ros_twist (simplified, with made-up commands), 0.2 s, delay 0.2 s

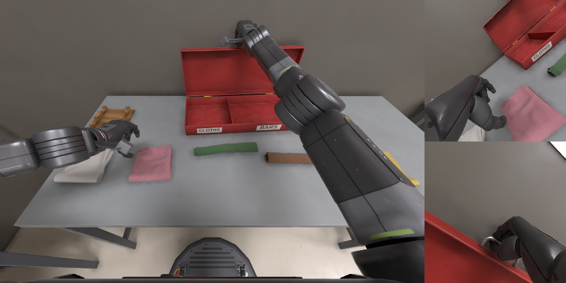R 853 -110 1143, 69 5 -73, 73 5 69, 0, tips 15 43 122, 21 52 124, 5 51 124, -12 57 121, -28 54 109. L 410 260 991, 21 -2 -98, -98 6 -21, 40, tips 15 -9 124, 15 -84 125, 6 -44 74, -10 -40 66, -21 -39 59. Base. Head 0 49. Camera 84 2 1398, 64 0 -77, 0 -100 0

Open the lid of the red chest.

right_twist: {linear: {x: 0.001, y: -0.002, z: -0.004}, angular: {x: 0.00, y: 0.00, z: 0.00}}
right_gripper: {position: 0.000}
right_thumb: {thumb_x: 0.000, thumb_y: 0.000, thumb_z: 0.000}
right_index: {index_x: 0.000, index_y: 0.000, index_z: 0.000}
right_middle: {middle_x: 0.000, middle_y: 0.000, middle_z: 0.000}
right_ring: {ring_x: 0.000, ring_y: 0.000, ring_z: 0.000}
right_little: {little_x: 0.000, little_y: 0.000, little_z: 0.000}
left_twist: {linear: {x: 0.000, y: -0.002, z: 0.001}, angular: {x: 0.00, y: 0.00, z: 0.00}}
left_gripper: {position: 0.040}
left_thumb: {thumb_x: 0.000, thumb_y: 0.000, thumb_z: 0.000}
left_index: {index_x: 0.000, index_y: 0.000, index_z: 0.000}
left_middle: {middle_x: 0.000, middle_y: 0.000, middle_z: 0.000}
left_ring: {ring_x: 0.000, ring_y: 0.000, ring_z: 0.000}
left_little: {little_x: 0.000, little_y: 0.000, little_z: 0.000}
cmd_vel: {linear: {x: 0.000, y: 0.000}, angular: {z: 0.00}}
head: {pan: 0.00, tilt: 0.00}
